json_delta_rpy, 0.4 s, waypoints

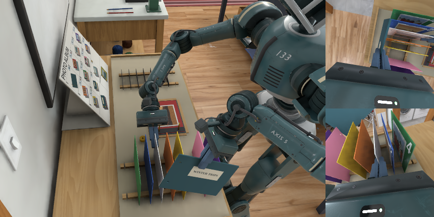R 529 83 93, 8 90 -43, 100 -9 0, 1. L 447 283 235, 39 9 -92, -9 -99 -14, 3. Base. Camera 698 691 884, -21 -69 -70, -97 25 5

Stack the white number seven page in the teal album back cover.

{"right": {"position": {"x": -3.0, "y": -45.2, "z": 54.0}, "grip": 0.00}, "left": {"position": {"x": -0.1, "y": 0.0, "z": 0.3}, "grip": 0.00}}
